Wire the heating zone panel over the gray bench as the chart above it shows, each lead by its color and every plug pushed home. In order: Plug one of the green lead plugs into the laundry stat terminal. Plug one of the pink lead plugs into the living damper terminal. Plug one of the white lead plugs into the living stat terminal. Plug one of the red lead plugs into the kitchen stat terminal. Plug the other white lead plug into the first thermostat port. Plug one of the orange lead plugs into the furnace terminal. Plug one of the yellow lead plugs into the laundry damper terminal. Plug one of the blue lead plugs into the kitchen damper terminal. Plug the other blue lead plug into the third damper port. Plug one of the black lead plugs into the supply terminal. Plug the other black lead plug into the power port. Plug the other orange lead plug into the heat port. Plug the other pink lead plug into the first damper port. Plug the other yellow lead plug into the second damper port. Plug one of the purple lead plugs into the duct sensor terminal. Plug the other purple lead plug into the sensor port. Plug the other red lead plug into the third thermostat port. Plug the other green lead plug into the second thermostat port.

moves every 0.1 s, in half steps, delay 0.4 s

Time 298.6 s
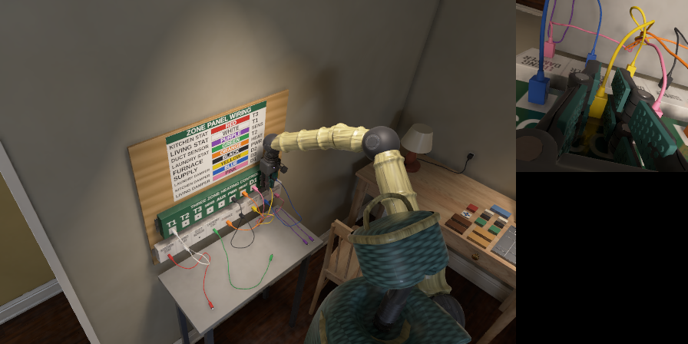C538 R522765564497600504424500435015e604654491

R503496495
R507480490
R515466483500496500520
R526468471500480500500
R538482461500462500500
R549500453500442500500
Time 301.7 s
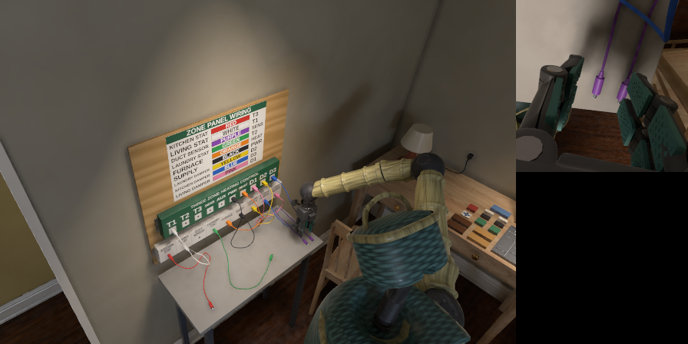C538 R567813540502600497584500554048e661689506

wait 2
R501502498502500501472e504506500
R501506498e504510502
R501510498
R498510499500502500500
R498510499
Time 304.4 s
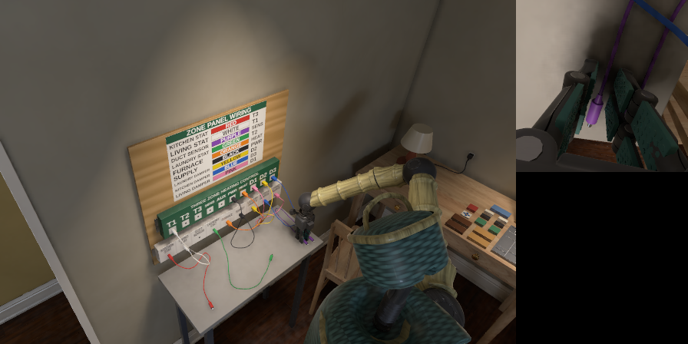C538 R567826540501600498582500557020e657696509

R501500498500500500490
R501500498501502498490
R498500499501502498482
R498498499500500500500
hold
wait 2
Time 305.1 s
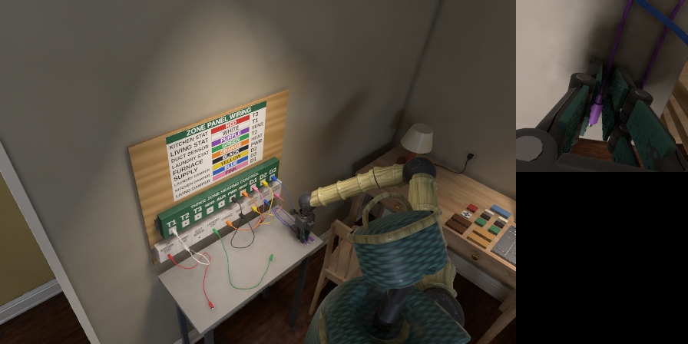C538 R568826540502600498583500556012e657696509

hold
hold
R501476498
R507456490
R529456466e543470482
R551470436e562472476
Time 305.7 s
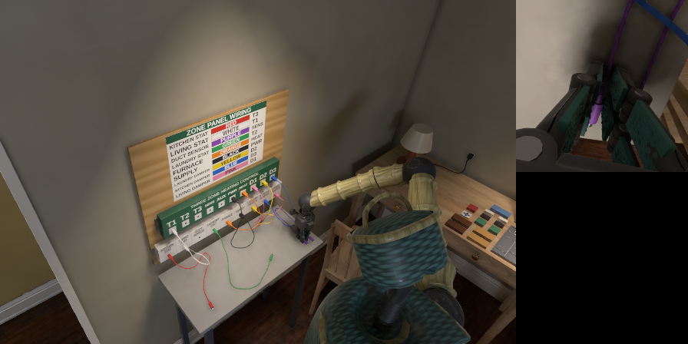C538 R567826540502600498583500556012e657696509

R562476420500504500500e572470470
R551476418498514499500
R490474454498538499500
R423472496496560498500
R387470513496568498500e403482522
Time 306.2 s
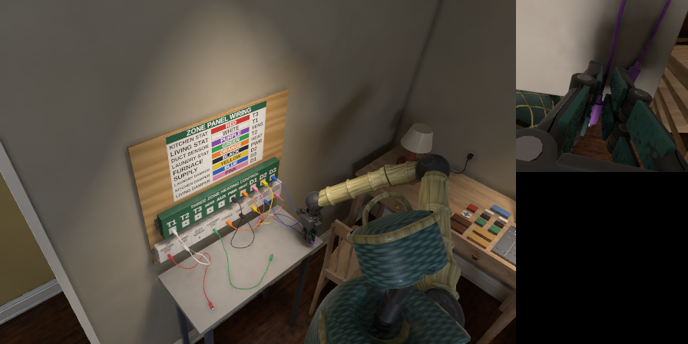C538 R575817530501600498583500556012e666689505

R384468510498570499500e403484517
R394462488501572503500e409472507
R399456465501570503500e416458497
R402452447499568502500e418450489
R407452436499566502500e419446483
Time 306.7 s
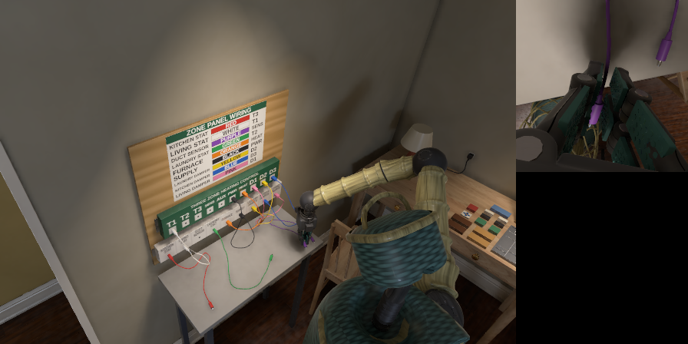C538 R563810524501600496599499513012e660682504

R413452433499566502500e420444476
R413450432499566502500e418442471
R412448436499566502500e415442465
R408448439499566502500e412440457
R409448441499568502500e412442452
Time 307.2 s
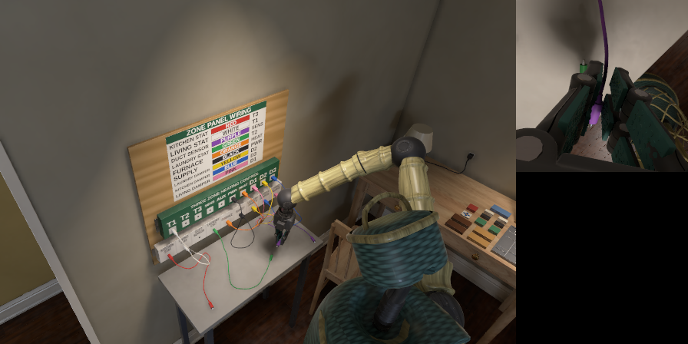C538 R536798512498600497587500450012e636670503

R410444444499568502500
R409442446499568502500
R409442446499568502500
R408444448499568502500e418452428
R405448453499570502500e416460427
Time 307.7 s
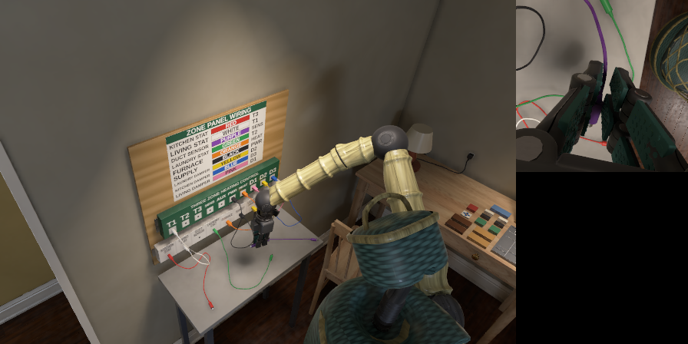C538 R512784495495600499539501408012e612654492

R402468467499574502500
R399496486501574503500
R411538515501566503500
R430572543501554503500
R447590558501542503500e425572510
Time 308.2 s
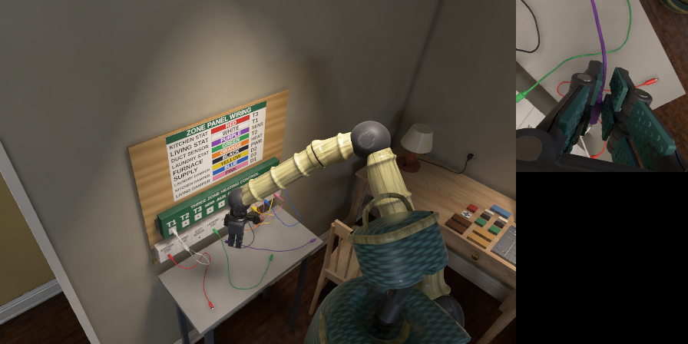C538 R487770481495600502474501403012e587639472

R458590559501532503500e446582530
R465582550502520501500e464584542
R472568542502508501500e482578547
R477544535e494562542
R480524530e499544529
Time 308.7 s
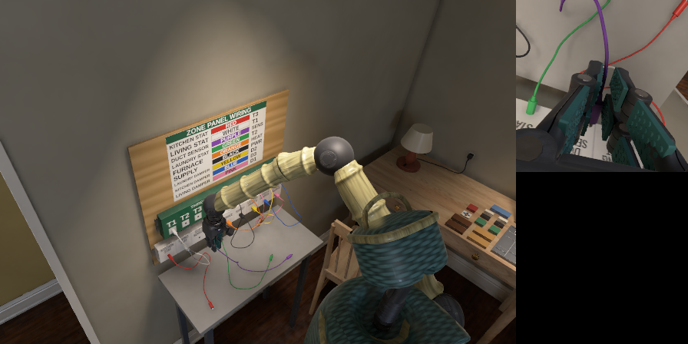C538 R466785489496600504429500430012e561649464

R488510519e498522512
R497504505502500501500e501506503
hold
hold
hold
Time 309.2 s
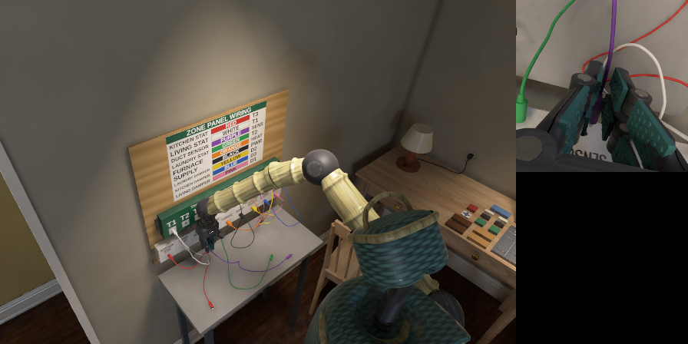C538 R458798499496600505424500435012e555667474

hold
hold
hold
R498498508500498500500
R494498515
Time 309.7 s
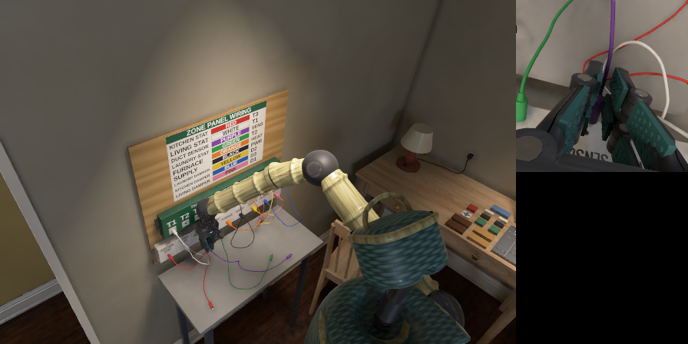C538 R458798499495600506424500435012e555668474

R493500514500498500500
R493500510
R492498507
R492498507
R495498506
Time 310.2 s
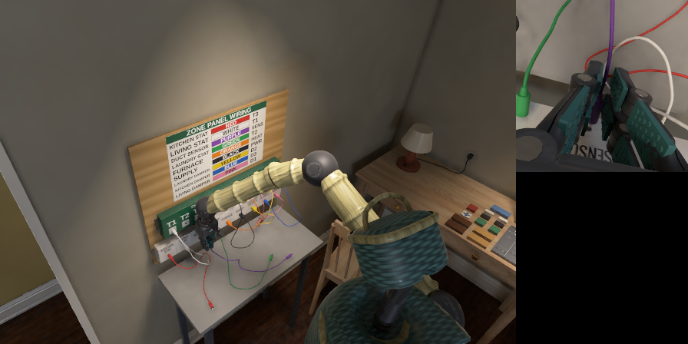C538 R458798501495600505425500434012e555669475

hold
hold
R495498506
R491498509504500505500
R491498509506500505500
R490498511
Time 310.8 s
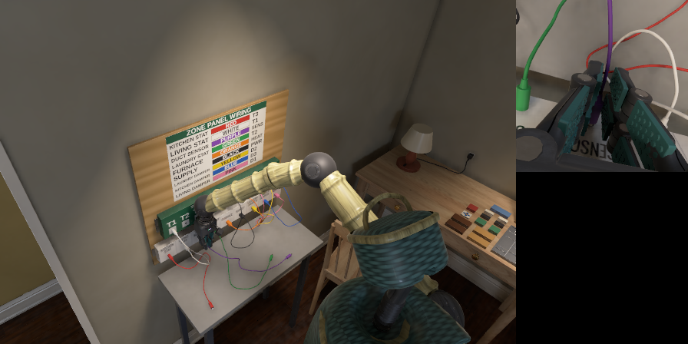C538 R456798502496600505425500434012e554671476

hold
R491498509503500504500
hold
R493496505
hold
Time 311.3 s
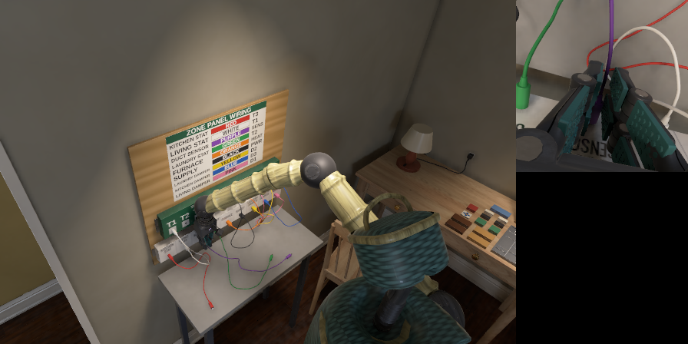C538 R456798503495600507425501434012e554671475

hold
R496498503503498504510
R500498500503498504517
hold
R501498498502500501500
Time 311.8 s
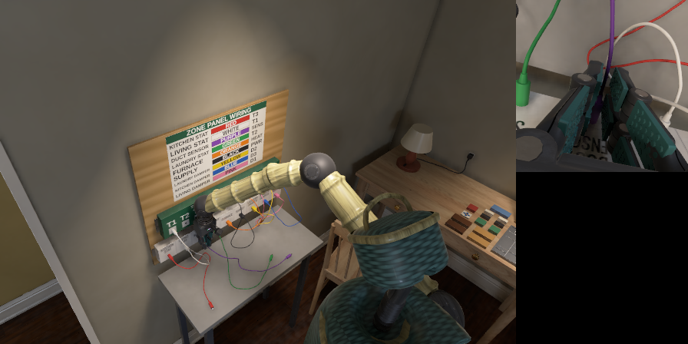C538 R455798504495600507425500434012e554671475

hold
R501496498
R506482492
R514466482500502500521
R524456476500504500500
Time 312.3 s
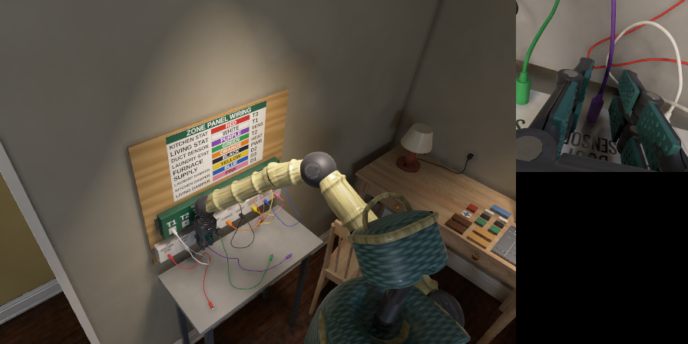C538 R455798504493599508425500433029e554670475

R534454470500506500500
R550450461498512499500
R566446451498520499500e544420471
R583452453498530499500e550418465
R597464465496538498500
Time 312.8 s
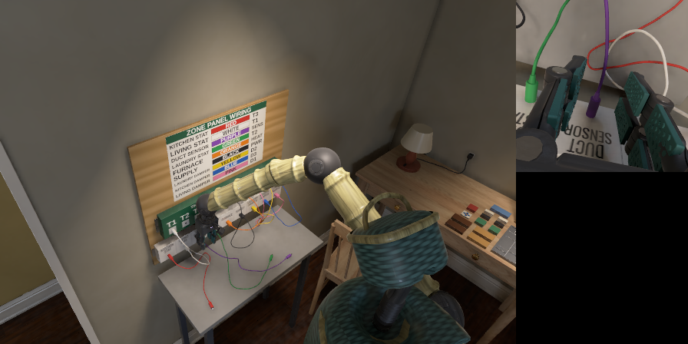C538 R458791500493599508424500434049e557663472

R604492486495548497500
R607514511494556499500
R606530526496560500500
R603536531496560500500e519486499
R602538533496558498500e519492507
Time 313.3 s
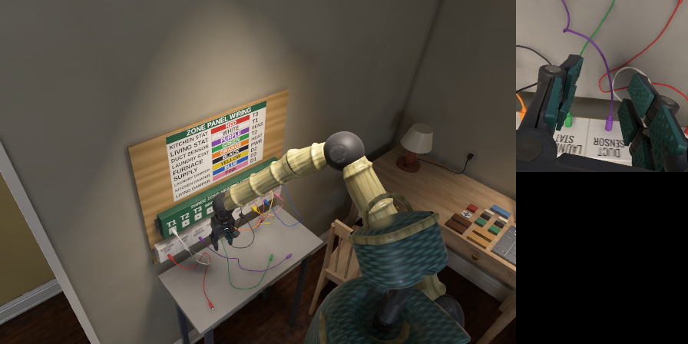C538 R478779489495599509412500453050e568642463

R602538533496558498500e516496508
R602538533496560500500e516498508
R601538532496560500500
R596544532497556501500
R591550529497550501500
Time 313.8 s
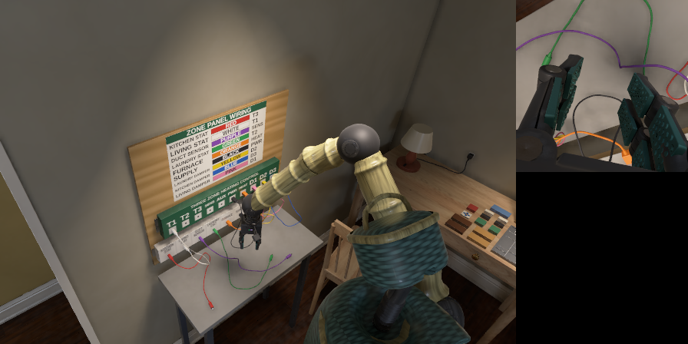C538 R507786495499600507400498507050e575635460

R577554526497542501500
R560556524500532500500
R545562521500524500500
R535564518500518500500
R527556514500512500500e492538532
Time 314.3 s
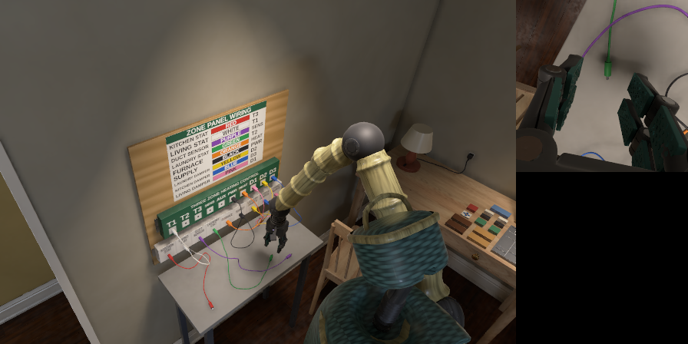C538 R533798504500600503418498557050e579636465

R518540509500508500500e494530524
R509518505e495514509
R503506499e496504500
Re496500498
hold
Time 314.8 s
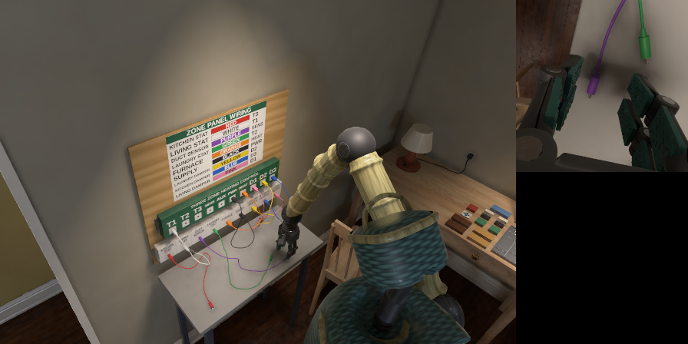C538 R546815510500600502433499574050e579646474

R500500500500500500470
R498504499
R499508497501500498500
R499510497501498498500
R499510497
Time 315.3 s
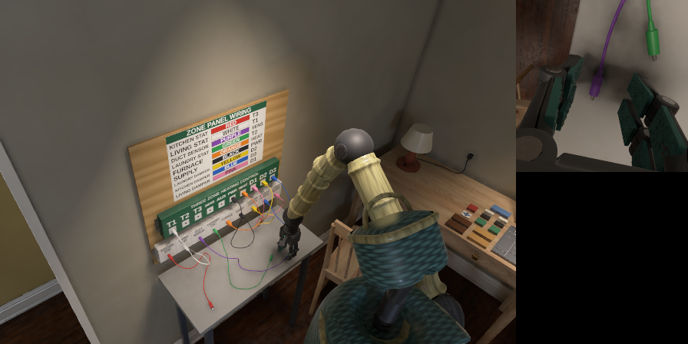C538 R547817510500600502434498575050e578648476

R500510496498498499500
R500510496
R499510497
R499510497
R499510497
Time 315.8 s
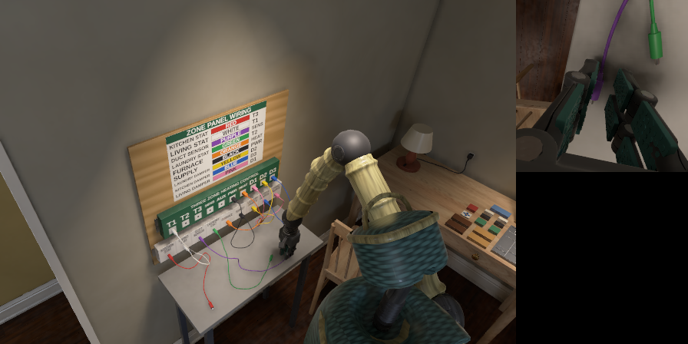C538 R547819510501600502433499575020e576650476

R500510500
R500510500
R500510500
R500510500
R500512500
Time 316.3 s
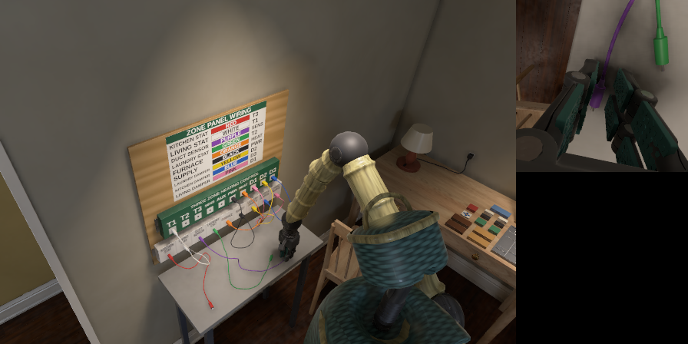C538 R547822509501600501433500574020e575652477

R501512498
R500510500501500498500
R500508500
R500510500
R500500500
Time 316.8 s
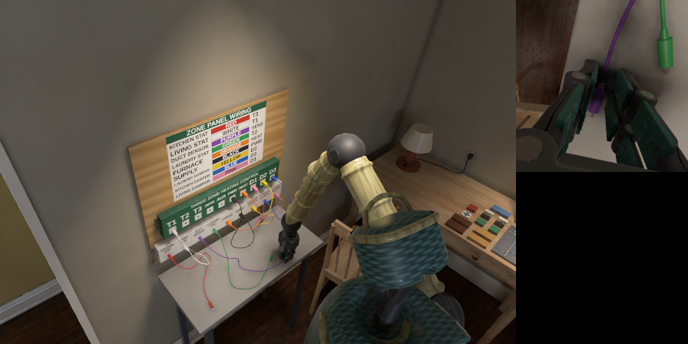C538 R547825509501600501433500574020e573655478

hold
hold
hold
hold
hold
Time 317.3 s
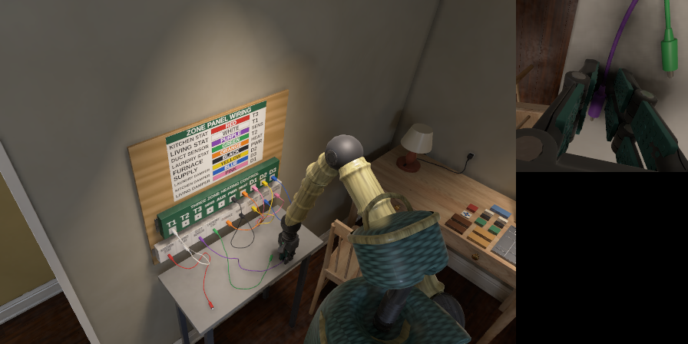C538 R547827509502600501433500574020e572656478

R500500500500500500480
hold
hold
hold
hold
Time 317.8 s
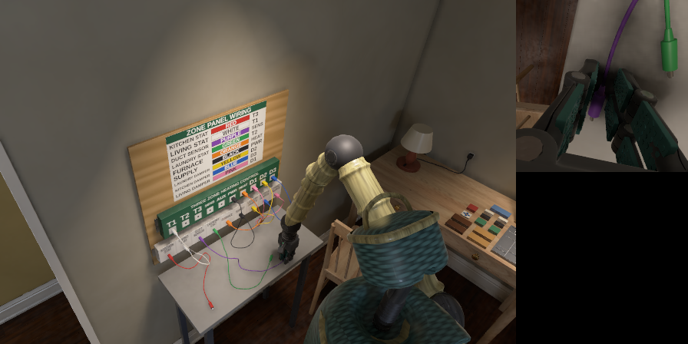C538 R547827509502600502433500574020e572656478

hold
R501476498
R504450493500498500500
R513430475500494500500
R517420464500486500500
R494404477498474499500
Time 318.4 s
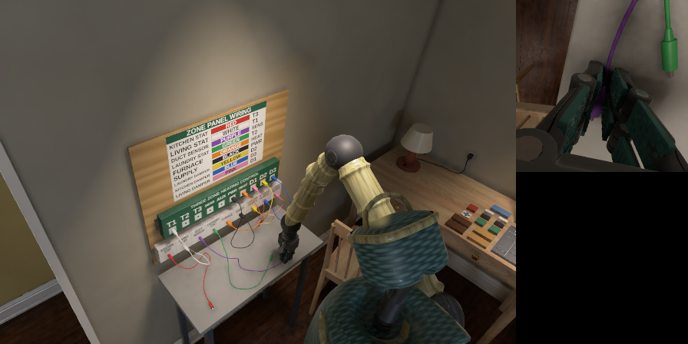C538 R547826509502600502433500574012e572656478

R465392498498464499500e558434467
R448390509498458499500
R442394508498456499500
R428400503498452499500
R412410500497446501500
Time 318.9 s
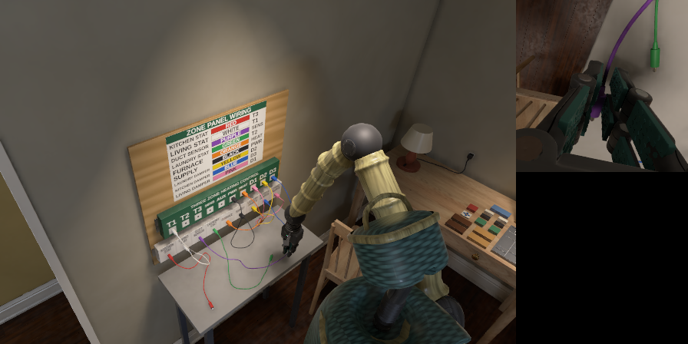C538 R547804504501600502423500563012e580639468

R399426495497442501500e520500508
R394442492500442500500e503512515
R389450488500440500500
R386456486499440502500
R383460487499440502500
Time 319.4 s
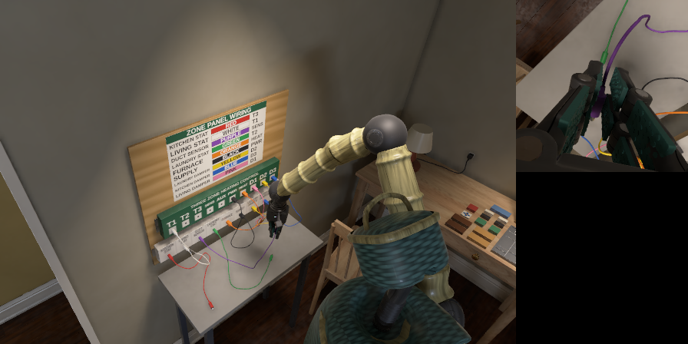C538 R528777505501600502403501522012e592628462

R384462489500440500500e464540526
R385474501500444500500
R386488515499450502500
R403506531499464502500
R427516541501478503500
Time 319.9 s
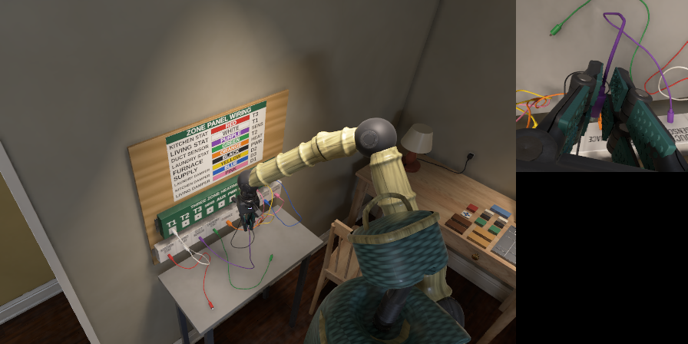C538 R497764501501600501406501466012e588633466

R451516538501488503500
R469512529e478536516
R485506517e491520509
hold
hold
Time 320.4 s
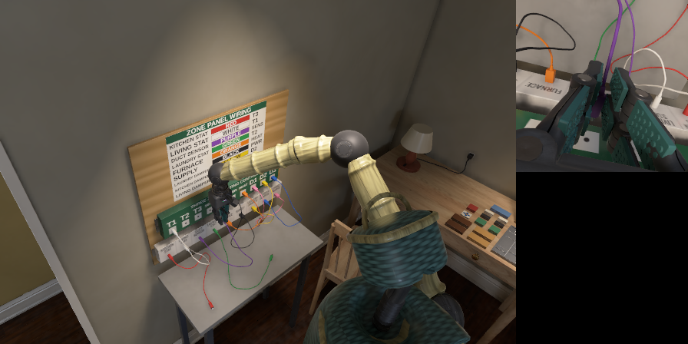C538 R471764508500600501424500435012e574649474

hold
hold
hold
R496500507
R494498512502498501500
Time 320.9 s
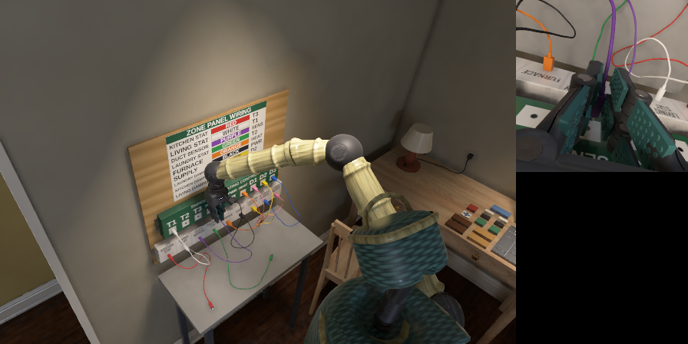C538 R469765511499600501424500435012e571654476

R491498513
R493500510
R492500507
R493500505
R495498506
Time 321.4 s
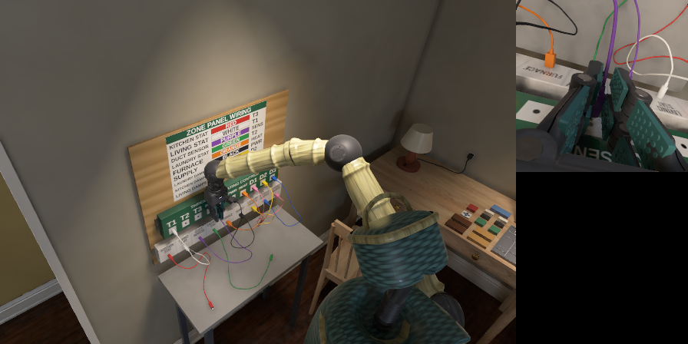C538 R468765513499600502425500434012e571655476

hold
hold
hold
hold
R494498508
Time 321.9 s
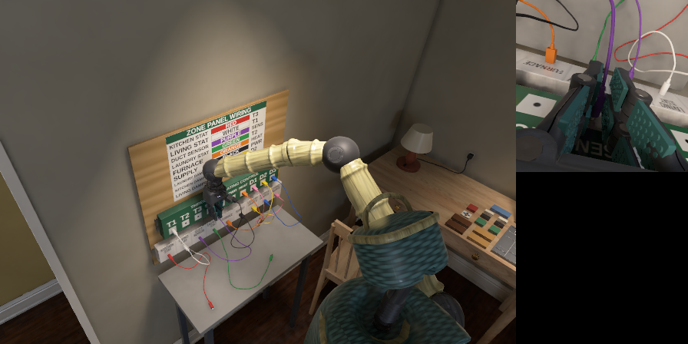C538 R466765514500600501425500434012e569656477

R490498511
hold
R491498509
hold
hold
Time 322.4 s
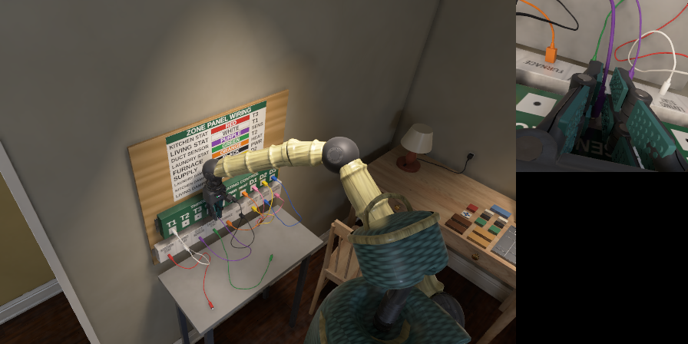C538 R466765515500600501425500434012e569657477

R495498506
hold
hold
R496498503501500503510
R498498499501500503516
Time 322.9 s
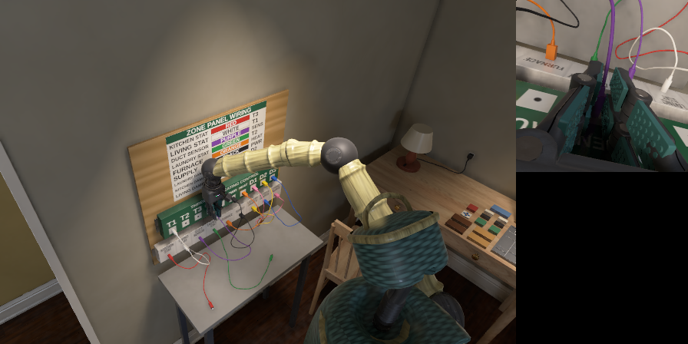C538 R465765516500600501425501434012e568658477

R500498500502500501500
hold
hold
R501498498
R506484492
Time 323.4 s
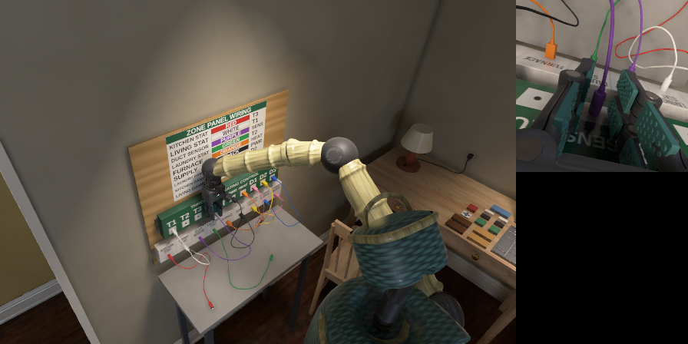C538 R465765516499600501425500434028e569657477

R513468480500496500522
R521466464500482500500
R527478449500466500500
R531498432500446500500e542474506
R532512417500430500500e543484513
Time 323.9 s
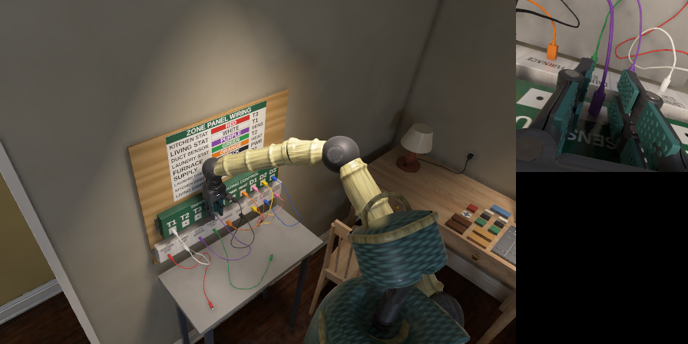C538 R466762515499600502425500434028e569656476

R534518409501422498500e542492515
R533520407501418498500e536498517
R527524413498418499500e527506521
R518530422498420499500e517518524
R506540431499420497500e501534528
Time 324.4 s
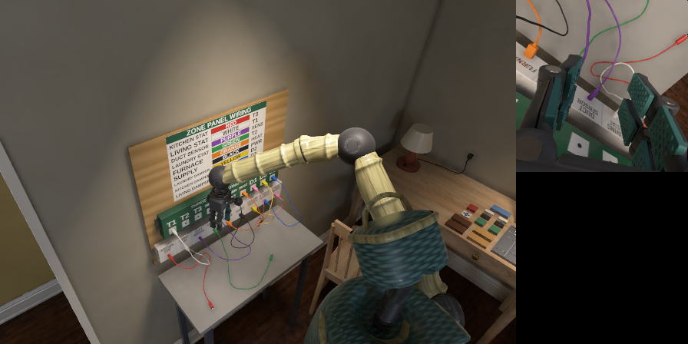C538 R474760497498600502463501407050e579648476

R496544439501418498500e490544528
R485548447500418500500
R480552451498420499500
R479554453498420499500e469560525
R479552453500420500500e470562523
